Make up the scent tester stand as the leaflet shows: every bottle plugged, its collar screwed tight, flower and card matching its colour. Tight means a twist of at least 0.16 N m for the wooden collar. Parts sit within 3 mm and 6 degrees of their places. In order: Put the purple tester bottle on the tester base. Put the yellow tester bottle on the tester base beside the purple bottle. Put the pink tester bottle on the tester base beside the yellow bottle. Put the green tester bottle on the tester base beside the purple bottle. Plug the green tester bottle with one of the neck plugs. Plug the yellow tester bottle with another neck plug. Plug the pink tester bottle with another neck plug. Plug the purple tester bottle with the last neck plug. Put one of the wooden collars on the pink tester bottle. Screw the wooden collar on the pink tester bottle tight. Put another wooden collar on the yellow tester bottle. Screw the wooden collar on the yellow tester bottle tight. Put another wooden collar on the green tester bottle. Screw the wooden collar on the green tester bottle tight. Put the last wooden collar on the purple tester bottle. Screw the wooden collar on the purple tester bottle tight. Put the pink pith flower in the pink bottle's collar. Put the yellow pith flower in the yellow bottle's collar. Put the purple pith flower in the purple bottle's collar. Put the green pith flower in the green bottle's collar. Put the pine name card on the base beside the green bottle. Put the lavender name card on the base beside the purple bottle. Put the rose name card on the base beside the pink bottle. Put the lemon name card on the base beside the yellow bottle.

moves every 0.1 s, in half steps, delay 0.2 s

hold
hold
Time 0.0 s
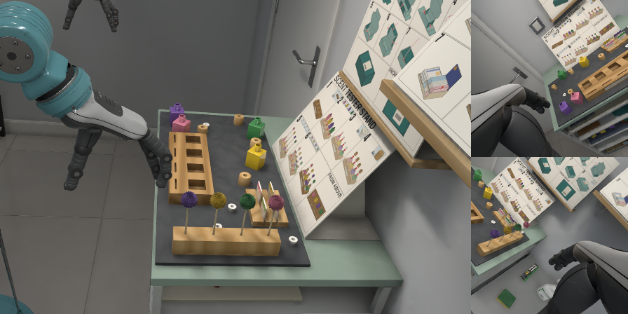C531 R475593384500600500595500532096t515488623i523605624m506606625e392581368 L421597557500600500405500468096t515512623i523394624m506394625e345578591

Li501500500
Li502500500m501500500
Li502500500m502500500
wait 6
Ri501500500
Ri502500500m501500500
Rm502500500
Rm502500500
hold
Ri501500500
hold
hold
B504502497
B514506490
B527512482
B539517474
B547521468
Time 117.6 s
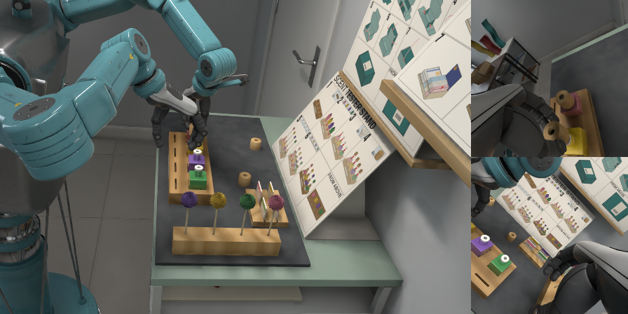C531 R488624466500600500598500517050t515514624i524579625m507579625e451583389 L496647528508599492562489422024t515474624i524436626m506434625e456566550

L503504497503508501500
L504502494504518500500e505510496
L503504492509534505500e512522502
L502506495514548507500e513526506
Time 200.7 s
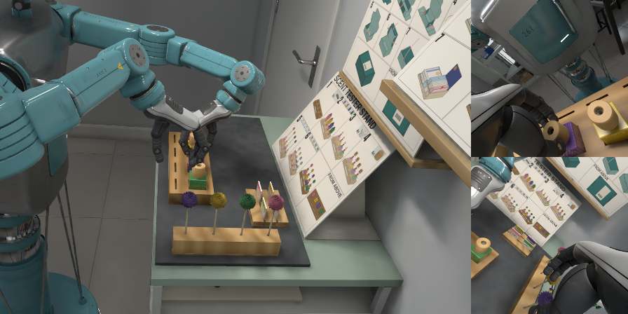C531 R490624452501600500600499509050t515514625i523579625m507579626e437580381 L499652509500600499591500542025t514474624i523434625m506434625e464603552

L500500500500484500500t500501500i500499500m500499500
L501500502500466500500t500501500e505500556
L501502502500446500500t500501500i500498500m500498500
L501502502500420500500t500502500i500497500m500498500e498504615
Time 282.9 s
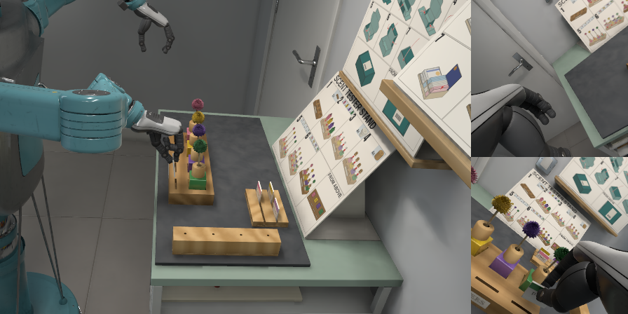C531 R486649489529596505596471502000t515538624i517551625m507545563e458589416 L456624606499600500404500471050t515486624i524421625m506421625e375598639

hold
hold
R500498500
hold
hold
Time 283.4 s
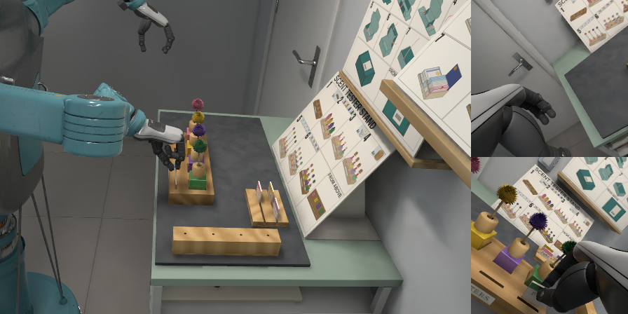C531 R487653489529596505596471502000t515538624i517551625m507545563e459592417 L456624606499600500404499471050t515486624i524421625m506421625e375597639

R502498499
hold
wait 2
R495504498502502488500
R488506498503502480500
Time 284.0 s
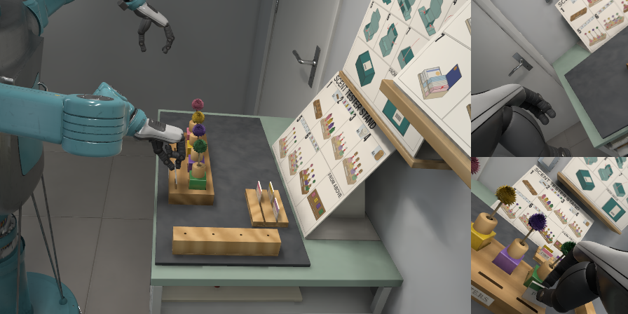C531 R487653489529596505596471502000t515538624i517551625m507545563e459591417 L456624606499600500404500471050t515486624i524421625m506421625e375597639

R484508498504502473500
R484510498505502468500
R486510497505502470500
R488508498504502477500e508522525
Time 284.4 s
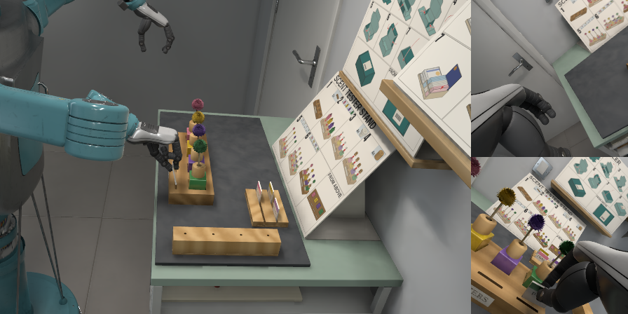C531 R486653489541591506591459500000t515538624i517551625m507545563e460595419 L456624606499600500404500471050t515486624i524421625m506421625e375597639

R494508500503500486500
R498508501
hold
R499502498
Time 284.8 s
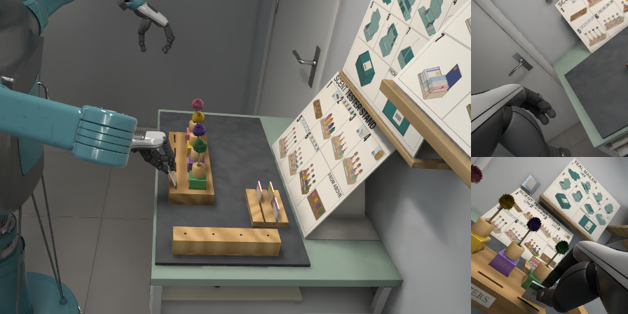C531 R484655488556582509583444498000t515538624i517551625m507545563e461600423 L456624606499600500404500471050t515486624i524421625m506421625e375597639

R497502499
hold
R498502501499500503500
R501502502498500507500
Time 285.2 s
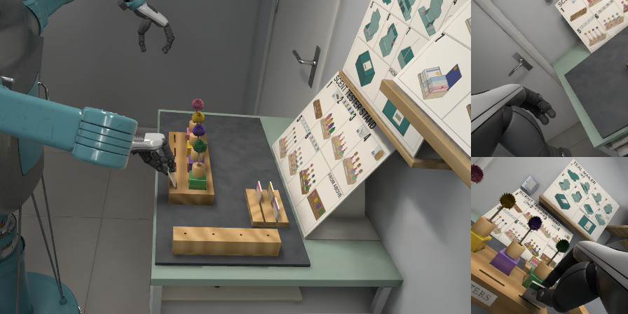C531 R484656488557582509582443498000t515538624i517551625m507545563e461601423 L456624606499600500404500471050t515486624i524421625m506421625e375597639

R509498501495502521500
R518496502494502535500e492464475
R522498502495500541500
R520498503497500540500
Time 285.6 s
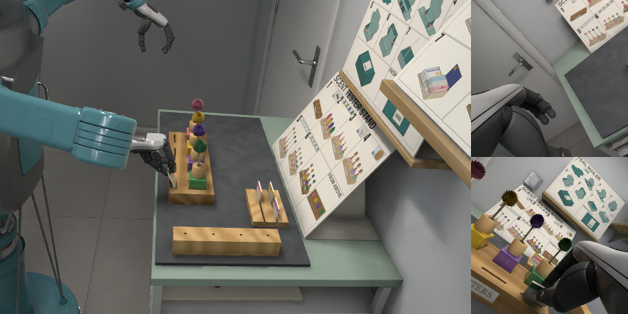C531 R484656488550586507586450499000t515538624i517551625m507545563e461600422 L456624606499600500404499471050t515486624i524421625m506421625e375597639

R514496503498500527500
hold
hold
hold
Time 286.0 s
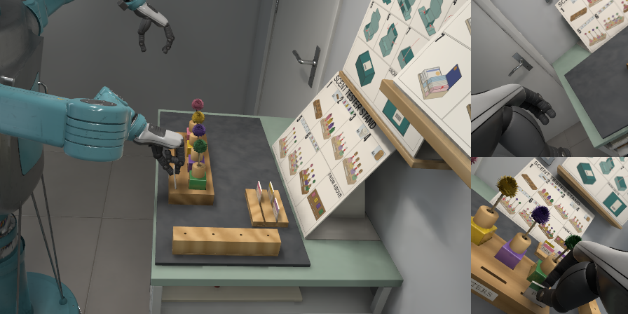C531 R487656489526596504596474499000t515538624i517551625m507545563e459594417 L456624606499600500404500471050t515486624i524421625m506421625e375597639

hold
R504502505502500506500
R506502509503498512500
R504504505503498512500
R504506499506500509500
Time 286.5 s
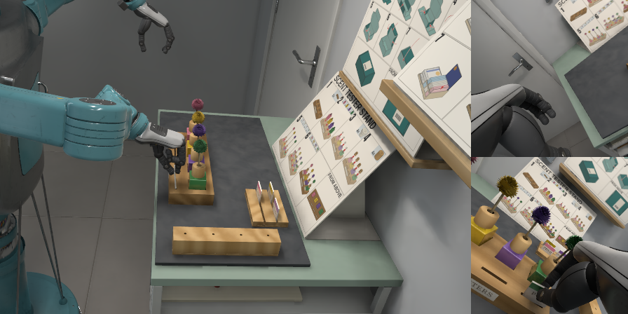C531 R488656489524597505597476499000t515538624i517551625m507545563e459593417 L456624606499600500404500471050t515486624i524421625m506421625e375597639

R504508494510500504500
R503510490514500503500
R500510489517500504500e486510465
R501510491519500503500e484510465
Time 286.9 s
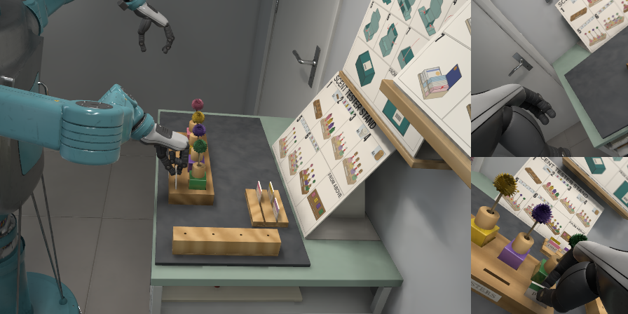C531 R488657489518598509598482499000t515538624i517551625m507545563e458594414 L456624606499600500404500471050t515486624i524421625m506421625e375597639

R502506495512500502500
hold
hold
hold
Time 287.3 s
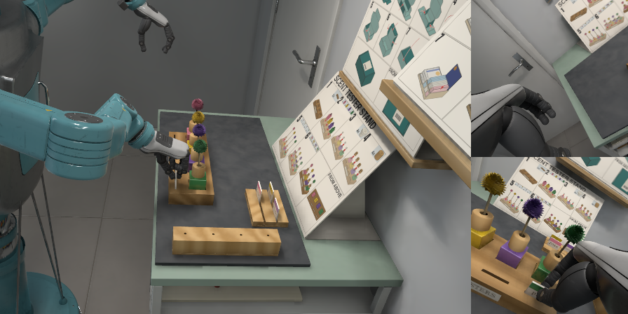C531 R488659488516597520599484497000t515538624i517551625m507545563e455596408 L456624606500600500404500471050t515486624i524421625m506421625e375597639

hold
hold
hold
R500502500
hold
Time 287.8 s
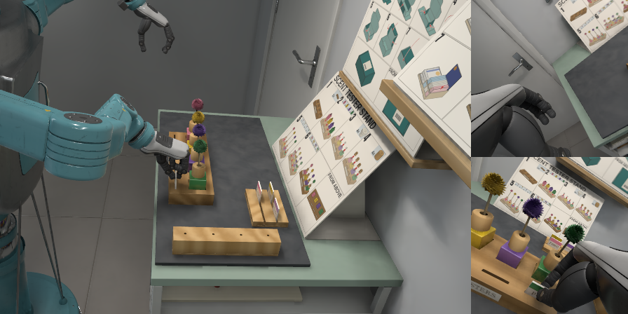C531 R488659488516597520599485497000t515538624i517551625m507545563e455596408 L456624606499600500404499471050t515486624i524421625m506421625e375597639

hold
Rt501504499i501497499
R500502500t500499500i500499500
Ri500501500
Rt500498500i500501500
R500502500t500498500i500502500
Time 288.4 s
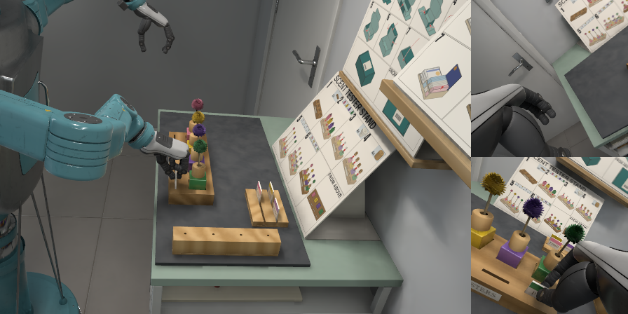C531 R488659488516597520599485497000t515538624i517553626m507545563e455597408 L456624606499600500404500471050t515486624i524421625m506421625e375597639

Rt500498500i499505500
Rt500495500i498512499m500499504
Ri498514498m500498507
Rt500498500i499509498m500498507
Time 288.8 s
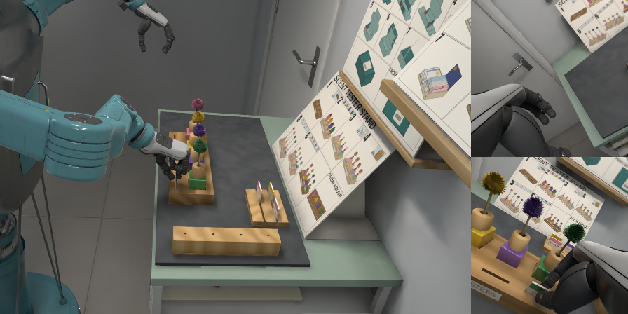C531 R488659488516597520599485497000t515535624i517551626m507545563e455597408 L456624606499600500404500471050t515486624i524421625m506421625e375597639

Rt500501500i499503500m500498504
Ri500498501m500500502
Rm500500502
hold
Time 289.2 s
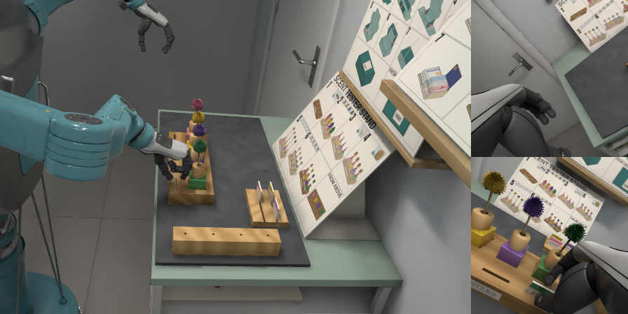C531 R488659488516597520599485497006t515532624i515563624m507542570e455597408 L456624606499600500404500471050t515486624i524421625m506421625e375597639

Rm500500502
R500488500
R500470500m499501501
R493444498m499501501
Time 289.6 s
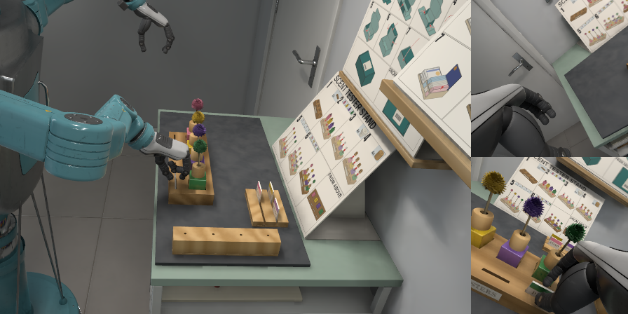C531 R488659488516597520599485497004t515533624i515561625m507542572e455597408 L456624606499600500404500471050t515486624i524421625m506421625e375597639

R481420497e488450485
R481404495m500501501e483440485
R490398496e480438488
R512408491496498500500
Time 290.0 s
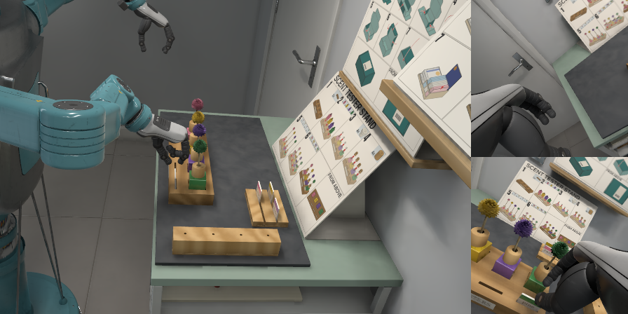C531 R486646487516597521599484497004t515533624i516561625m506543573e453590407 L456624606499600500404499471050t515486624i524421625m506421625e375597639

R542430487494498500500
R571460485493498498500
R593488485491498499500
R604508485490498497500e511510513
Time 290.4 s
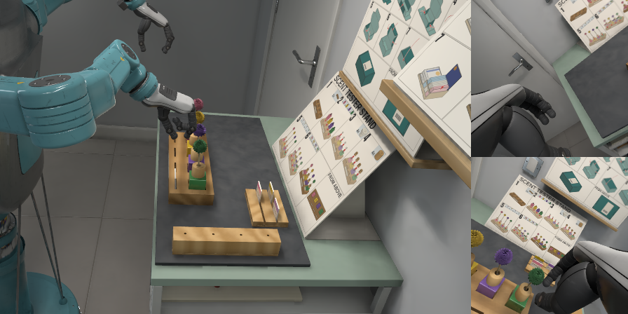C531 R491628485516597518599484499004t515533624i516561625m506543574e450580404 L456624606499600500404499471050t515486624i524421625m506421625e375597639

R606518484490498497500e515510522
R606522484490498497500e519514527
R606522484492498497500e521516532
R606524484491498495500e523520536
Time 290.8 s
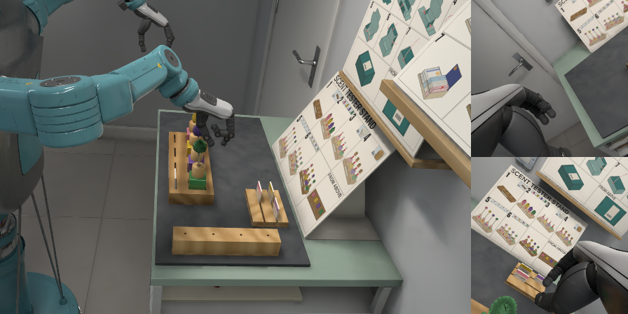C531 R513630481516598511599484501005t515533624i516561625m506543574e452581407 L456624606500600500404500471050t515486624i524421625m506421625e375597639

R604526485491498495500e523518542
R597536485492498497500
R588550489492498497500
R569566490494500496500
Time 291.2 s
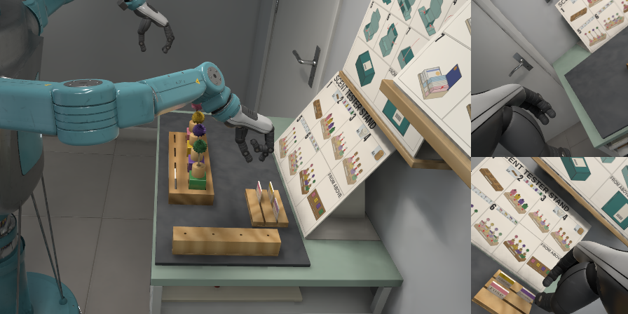C531 R535635477517598505598482504004t515533624i516561625m506544574e457585415 L456624606500600500404500471050t515486624i524421625m506421625e375597639

R549578493497500497500
R531576496497500497500
R514564499e507530517
R504542500
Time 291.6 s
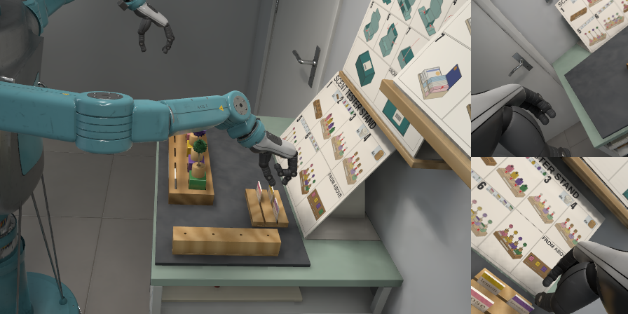C531 R549649475518598502598482505004t515533624i516561625m506544574e461593424 L456624606499600500404500471050t515486624i524421625m506421625e375597639

R500518500
hold
hold
R500502500
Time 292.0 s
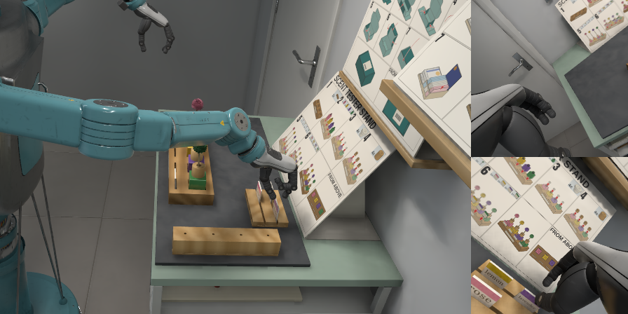C531 R550656475519598501598481505004t515533624i516561625m506544574e462598426 L456624606499600500404500471050t515486624i524421625m506421625e375597639

R500506500
R499512498
R499520498
R499526498
R500526500
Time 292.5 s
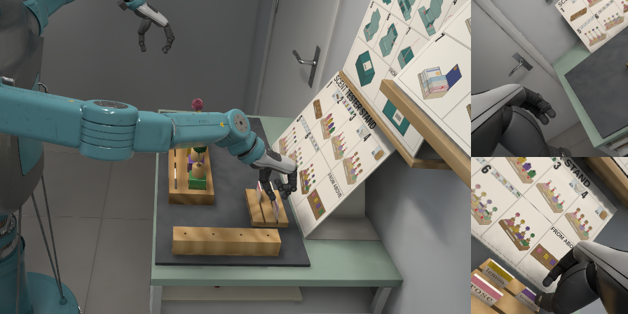C531 R550657475519598501598481505004t515533624i516561625m506544574e462599426 L456624606499600500404500471050t515486624i524421625m506421625e375597639

R500522500
R500514500
R500506500
hold
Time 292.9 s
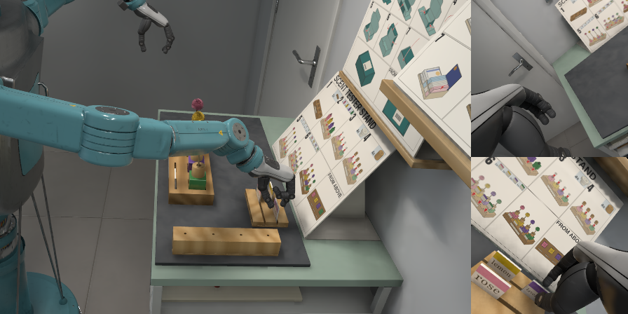C531 R550662474519598501598481505004t515533624i516561625m506544574e462602427 L456624606499600500404500471050t515486624i524421625m506421625e375597639

hold
hold
Rt500505500i500497500
hold
Ri500496500
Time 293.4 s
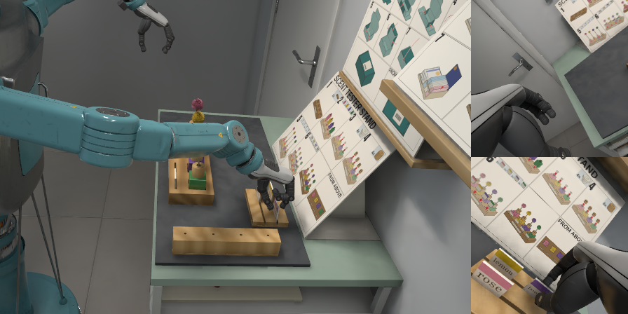C531 R550663474519598501598481505004t515533624i516561625m506544574e462602427 L456624606499600500404500471050t515486624i524421625m506421625e375597639

Rt500504500i500496500
Rt500504500i500496500
Rt500504500i500496500
hold
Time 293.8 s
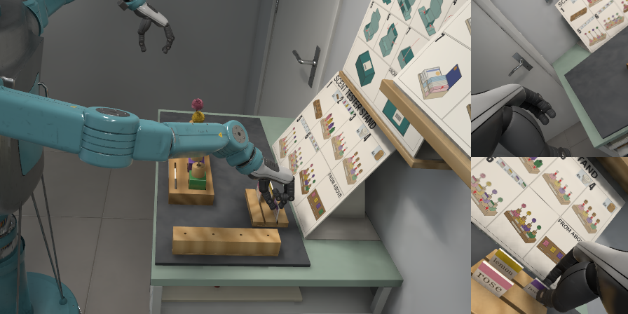C531 R550663474519598501598481505000t515538624i516556625m506544574e462602427 L456624606499600500404500471050t515486624i524421625m506421625e375597639

Rt501503499i501496499
Rt501507497i501493497m500500497
hold
R500488500t500509497i501492497m500500497
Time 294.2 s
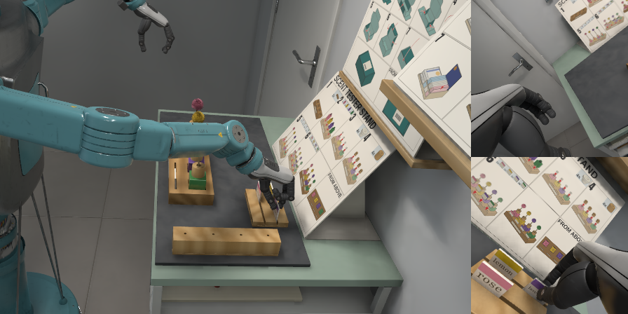C531 R550663474519598501598481505000t515540625i516554626m506544574e462602427 L456624606499600500404500471050t515486624i524421625m506421625e375597639

R501468502m500500497
R501442502m500500497
R500416500t501508498m500500497e494452491
R494400500e494442491
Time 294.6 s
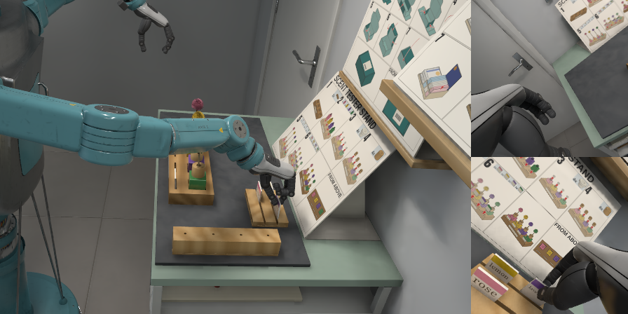C531 R550659475519598501598481505000t515541624i516554625m506544570e462601426 L456624606499600500404500471050t515486624i524421625m506421625e375597639

R483396507m500500497e491446488
R467402515497500499500e488448485
R447412523e484446483
R428432529495500498500m500500497e484452483
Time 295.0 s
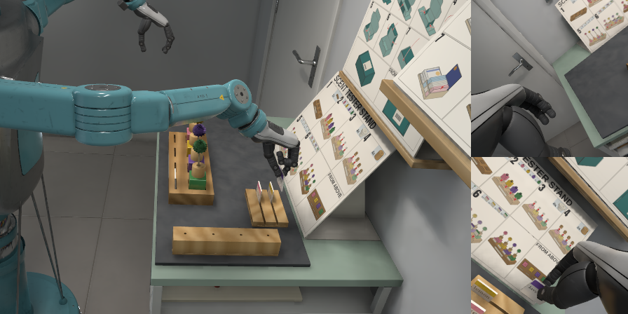C531 R547638476520598501598480505000t515541624i516554625m506544566e461590424 L456624606499600500404499471050t515486624i524421625m506421625e375597639

R413454537494500496500e485458489
R404474540494502496500e486464493
R398486542493502498500m500501499
R399494544493502498500
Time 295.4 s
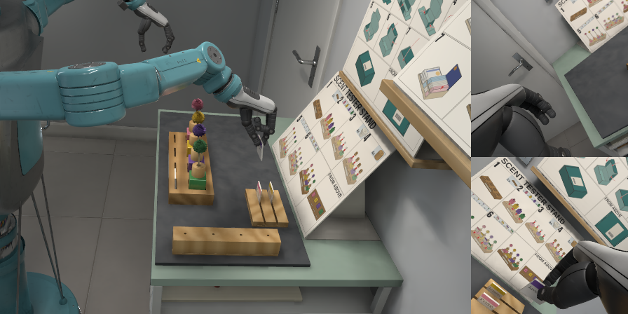C531 R531624482523597497597477506000t515541624i516554625m506544564e457580420 L456624606499600500404500471050t515486624i524421625m506421625e375597639

R399492544494502496500
R397492545494502496500e497470531
R397492545493502498500e497464540
R399498544493502498500e499470552
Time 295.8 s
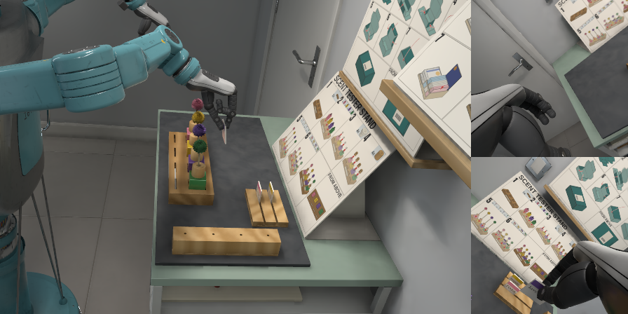C531 R510622492526596492597475506000t515541624i516554625m506545563e456574422 L456624606499600500404500471050t515486624i524421625m506421625e375597639

R401506544492502497500e502478559
R412524544e505490567
R429548539495500498500
R456570530495502498500
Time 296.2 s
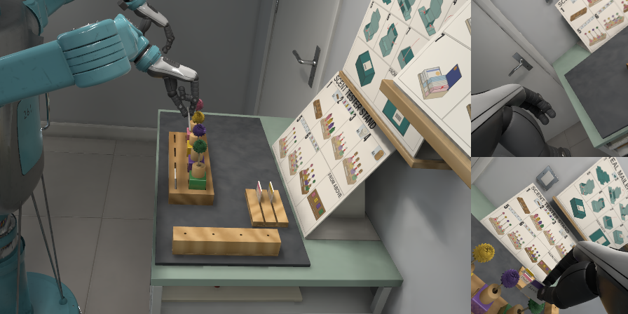C531 R489622501528595487596472506000t515541624i516554625m506545563e456568432 L456624606499600500404499471050t515486624i524421625m506421625e375597639

R482584520
R503588512498500501500e517546536
R516586507e515546522 Le500500500
R519576503e513546516
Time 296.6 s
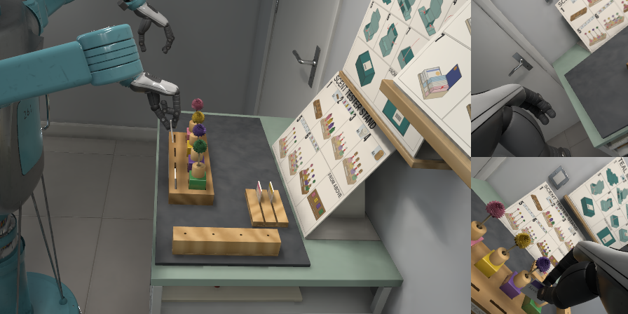C531 R481637507529594485596471506000t515541624i516554625m506545563e459573445 L456624607499600500404499471050t515486624i524421625m506421625e375597639

R515560500e509536512
R509538501
R504516500
hold
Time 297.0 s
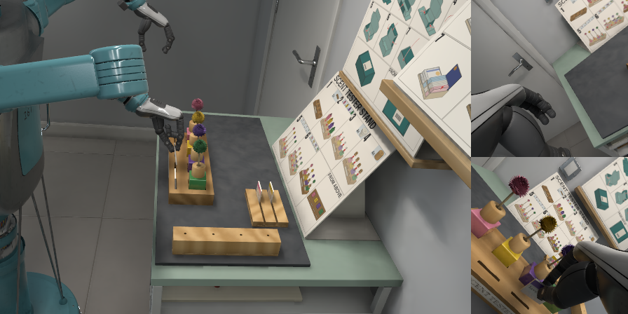C531 R485652507529594484596471506000t515541624i516554625m506545563e462582449 L456624606500600500404500471050t515486624i524421625m506421625e375597639

hold
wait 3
R500498500
hold
hold
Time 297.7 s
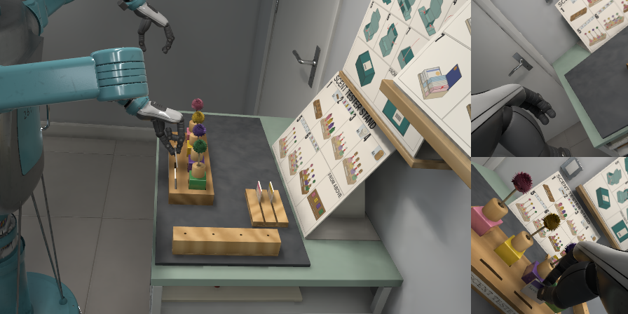C531 R485653507529594484596471506000t515541624i516554625m506545563e462583449 L456624606499600500404500471050t515486624i524421625m506421625e375597639

hold
R494502500503502490500
R487506499505502479500
R482510498504504473500
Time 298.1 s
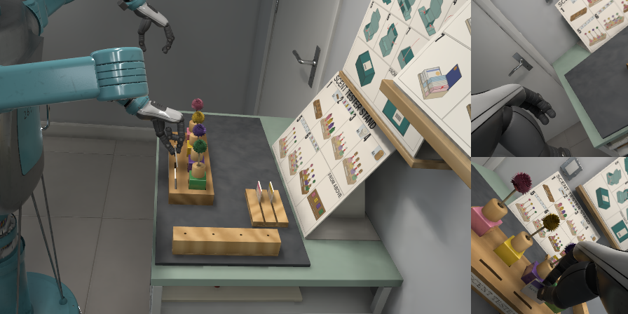C531 R485653507530594484595471506000t515541624i516554625m506545563e462583449 L456624606499600500404500471050t515486624i524421625m506421625e375597639

R482510498505504470500
R485508500504504473500
R487506501504502477500
R492508501
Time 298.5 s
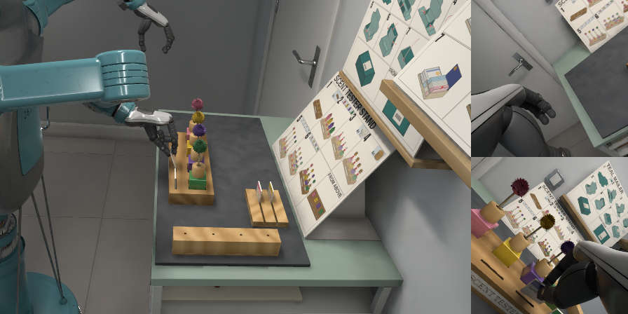C531 R482654507548587487588452502000t515541624i516554625m506545563e462587455 L456624606499600500404499471050t515486624i524421625m506421625e375597639

R497506499500502496500e498502512
R501504497
R500504500t502508497
R498504501
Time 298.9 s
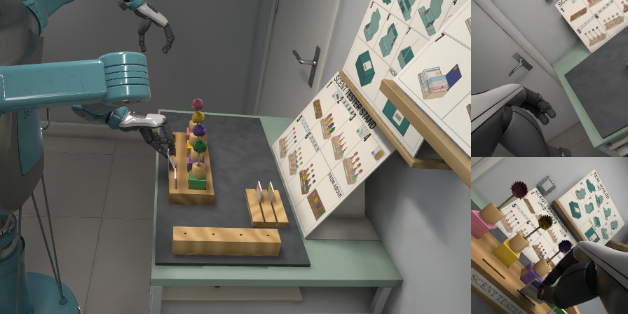C531 R481655507555583487583445501000t515541624i516554625m506545563e462589460 L456624606499600500404500471050t515486624i524421625m506421625e375597639

R497502499
R497500499499500503500
R500500500499500509500
R509500501498500522500
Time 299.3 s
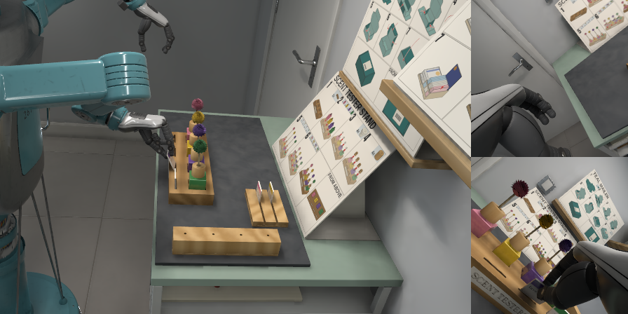C531 R481656507555583487583445501000t515541624i516554625m506545563e462590461 L456624606499600500404500471050t515486624i524421625m506421625e375597639

R518498502494500535500
R522496502495500541500
R523496504497500540500e502482461
R514498503497498525500e499486481
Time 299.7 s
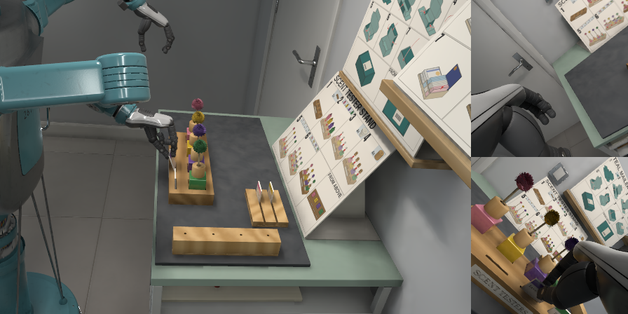C531 R482656507538591484592462502000t515541624i516554625m506545563e462588455 L456624606499600500404500471050t515486624i524421625m506421625e375597639

R504498500499498509500
hold
hold
R502500506502500506500
